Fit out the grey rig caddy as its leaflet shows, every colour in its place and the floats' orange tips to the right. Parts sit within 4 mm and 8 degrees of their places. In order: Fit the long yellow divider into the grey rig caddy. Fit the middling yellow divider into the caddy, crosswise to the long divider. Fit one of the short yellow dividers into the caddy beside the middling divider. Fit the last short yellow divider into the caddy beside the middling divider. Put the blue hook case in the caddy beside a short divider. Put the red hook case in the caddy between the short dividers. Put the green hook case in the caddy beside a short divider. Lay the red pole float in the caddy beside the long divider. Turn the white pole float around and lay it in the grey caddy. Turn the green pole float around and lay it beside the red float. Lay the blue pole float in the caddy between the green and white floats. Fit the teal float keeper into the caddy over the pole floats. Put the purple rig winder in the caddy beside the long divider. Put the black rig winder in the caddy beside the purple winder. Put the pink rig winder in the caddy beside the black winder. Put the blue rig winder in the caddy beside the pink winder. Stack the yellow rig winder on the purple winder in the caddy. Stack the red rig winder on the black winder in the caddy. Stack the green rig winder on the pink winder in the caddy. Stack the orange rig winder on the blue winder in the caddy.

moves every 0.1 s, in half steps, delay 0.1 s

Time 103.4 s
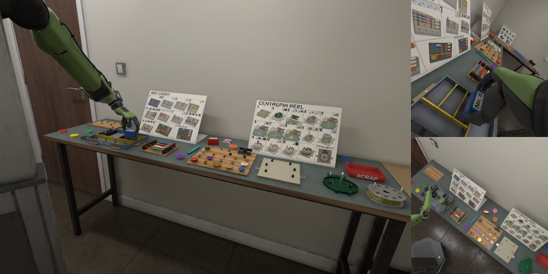C519 R400595541503600499595497468059t514508624i524583626m506583625r490543556e391531480

R499504502500504500500
R499508504499508502500
R499508504499508502500
R501508504499508502500
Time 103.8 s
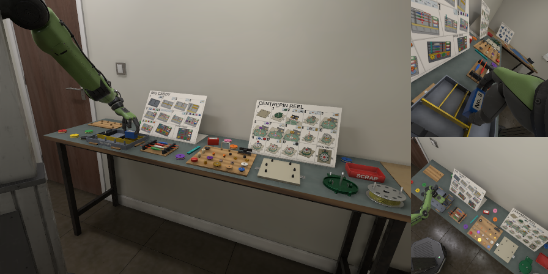C519 R400596542503600499594497465059t514508624i524583626m506583625r490543556e390530481

R501510502
R500512500
R501518498501500502500
R501522498
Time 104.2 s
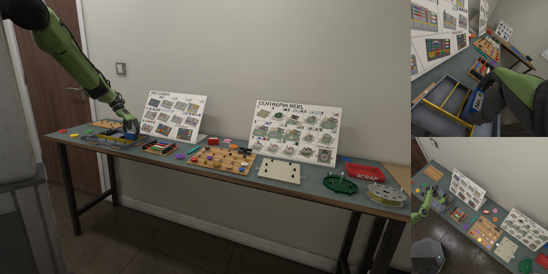C519 R400599542502600498593498462059t514508624i524583626m506583625r490543556e388529483

R500524500501500502500
R500520500501500502500t502510500
R500512500
hold
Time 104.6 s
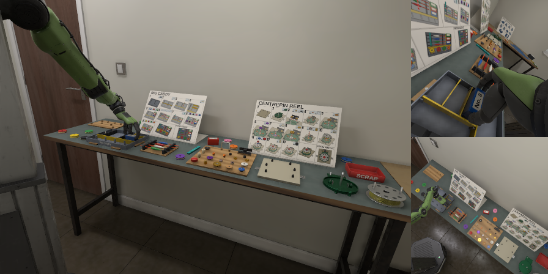C519 R400603542500600499593500462059t515508624i524583626m506583625r490543556e386529483

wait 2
R500502500
R500504500
R498504499502500501500
R498504499t500508500i500496500m500497500
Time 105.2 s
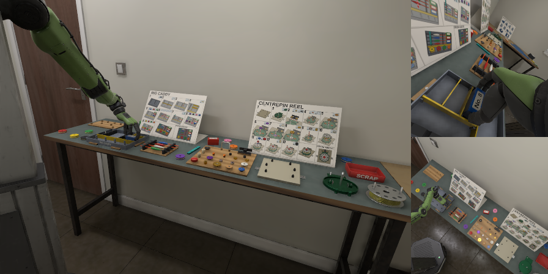C519 R400604542499600499593500462059t515508624i524583626m506583625r490543556e386528483

Rt500503500i500499500m500499500
Rt500499500i500501500m500501500
Rt500498500i500502500m500502500
Rt500497500i500503500m500503500
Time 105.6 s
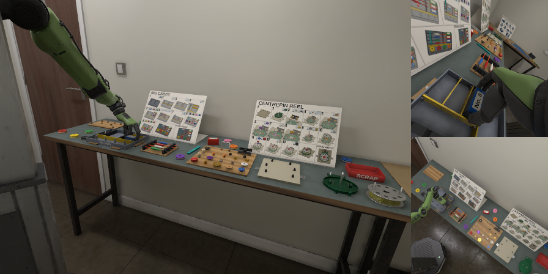C519 R400604542499600500593501462062t515507624i524584626m506584625r490543556e386529483

Rt500497500i500504500m500504500
Rt500498500i500504500m500504500r500499502
Rr500499505
R500496500r500499505
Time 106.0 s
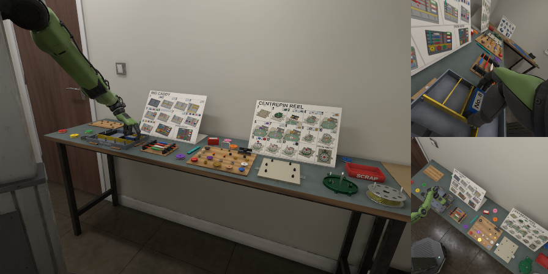C519 R400604542499600500593501462069t515504624i524588626m506589625r490542557e386529483

R500484500499500498500r500499506
R499472502499498498500r500499505
R504466509499490498500r500499504
R508468521502478501500t500496500i499504500m500504500r500499502
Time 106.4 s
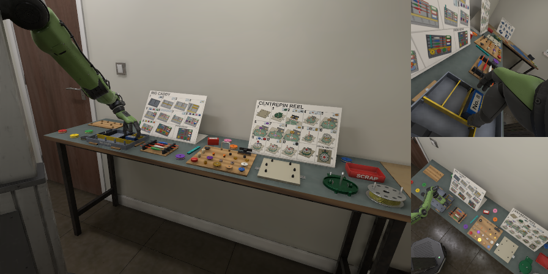C519 R400601542501600500593499463070t515504624i524589626m506589625r490541564e387529483

R511478528501470502500
R508490529501464504500t500497500
R506498529501464504500
R504502528501462504500
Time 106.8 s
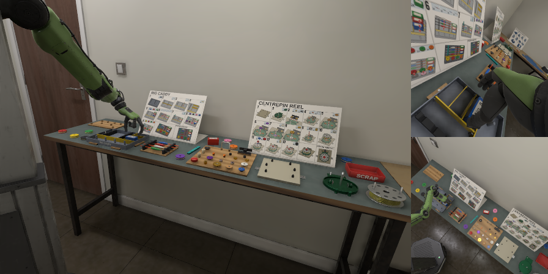C519 R402597548498600500599502485077t515500624i523593626m506593625r490540566e391529481

R504500530501462504500
R502500528501462502500
R503500526501464502500
R501502525500464500500
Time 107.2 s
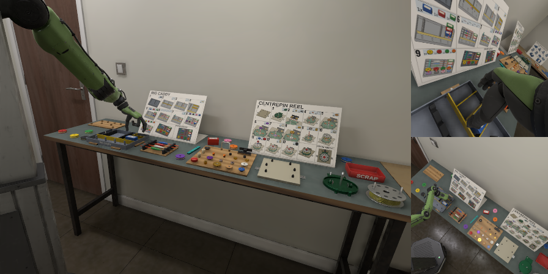C519 R403597554496600500599504511077t515500624i523593626m506593625r490540566e394529480

R501500527500462500500
R501500525502462499500
R501498525502462499500
R500500523501464496500
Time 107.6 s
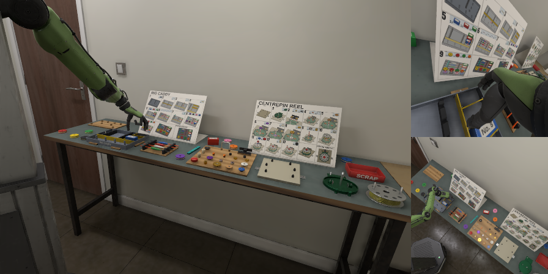C519 R403597559497600499593503537077t515500624i523593626m506593625r490540566e397529479

R497498524501464496500
R498498522502464494500
R500496523502462494500
R498498520502464492500
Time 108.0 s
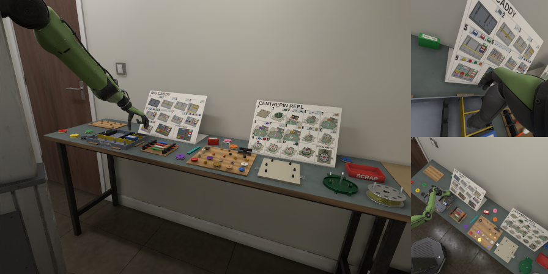C519 R403597564500600499580500559077t515500624i523593626m506593625r490540566e399529479

R499498516504472495500
R499498512504480495500
R500498506501488496500
R499498502
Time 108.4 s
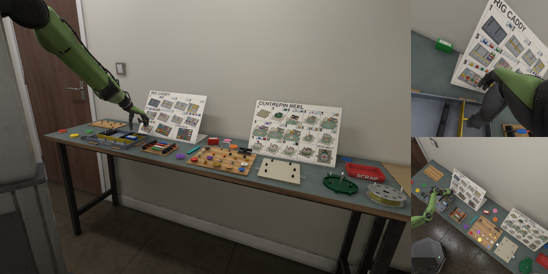C519 R403596567504600501568496574077t515500624i523593626m506593625r490540566e401529478

R500500500500500500500
hold
B500500499
B500500492
B500500479
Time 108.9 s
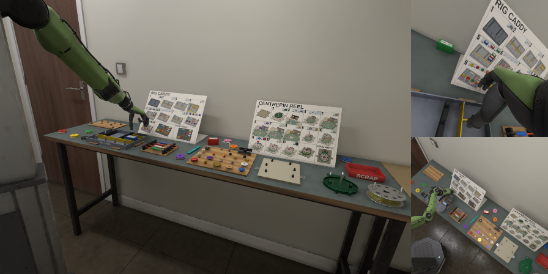C519 R403596567504600501567496574077t515500624i523593626m506593625r490540566e401529478

B500500463
R502500499 B500500449
R505500497 B500500437
B500500429
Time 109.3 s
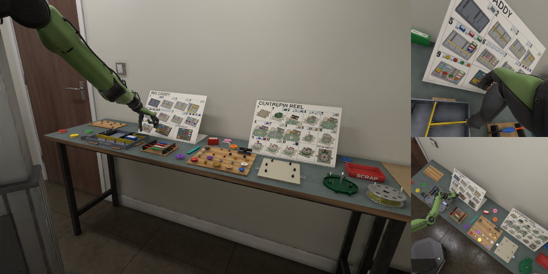C519 R423596560505600500575496566077t515500624i523593626m506593625r490540566e409529473

B501500424
B501500422
R500500500 B501500423
B501500428
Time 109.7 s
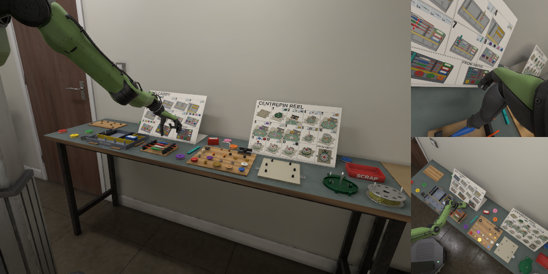C519 R460596540505600500587496548077t515500624i523593626m506593625r490540566e426529459

B501500438
R498498499 B501500449
R496498501 B501500462
B501500478
